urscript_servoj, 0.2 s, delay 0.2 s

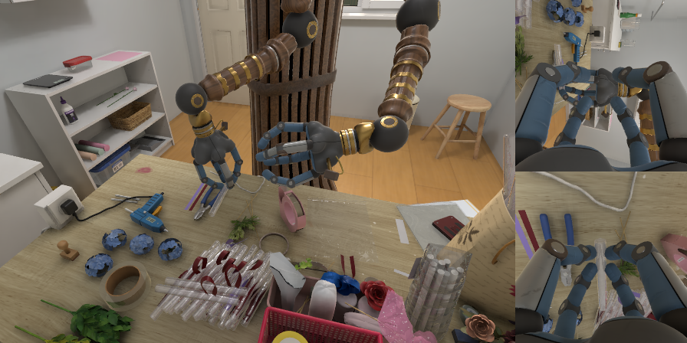R joints 87 -23 -10 103 7 -89 -80, 217 -439 811, 14 19 -97, 99 3 15, 24, tips 0 -23 177, 21 0 178, 1 21 177, -20 -1 178. L joints -14 25 -49 52 103 -63 119, 376 -372 976, -48 -84 -26, 52 -51 68, 52, tips 0 36 179, 35 0 179, 0 -35 179, -36 0 178. Torso joints 648. Camera 868 -619 1361, -72 32 -61, 43 90 -3
servoj([1.5186, -0.4055, -0.1780, 1.7967, 0.1149, -1.5484, -1.4007]) # right
rq_move(223) # right
set_thumb([0.000, -0.023, 0.177]) # right
set_index([0.021, 0.000, 0.178]) # right
set_middle([0.001, 0.021, 0.177]) # right
set_ring([-0.020, -0.001, 0.178]) # right
servoj([-0.2524, 0.4326, -0.8582, 0.9027, 1.7928, -1.0996, 2.0849]) # left
rq_move(187) # left
set_thumb([0.000, 0.036, 0.179]) # left
set_index([0.035, 0.000, 0.179]) # left
set_middle([0.000, -0.035, 0.179]) # left
set_ring([-0.036, 0.000, 0.178]) # left
set_torso([0.648])

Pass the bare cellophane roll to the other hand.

servoj([1.5361, -0.2999, -0.1047, 1.7530, 0.3473, -1.8580, -1.4904]) # right
rq_move(242) # right
set_thumb([0.000, -0.021, 0.177]) # right
set_index([0.016, -0.002, 0.175]) # right
set_middle([0.000, 0.017, 0.176]) # right
set_ring([-0.016, 0.002, 0.176]) # right
servoj([-0.2889, 0.4421, -0.8486, 0.8744, 1.8132, -1.0813, 2.0681]) # left
rq_move(188) # left
set_thumb([0.000, 0.037, 0.179]) # left
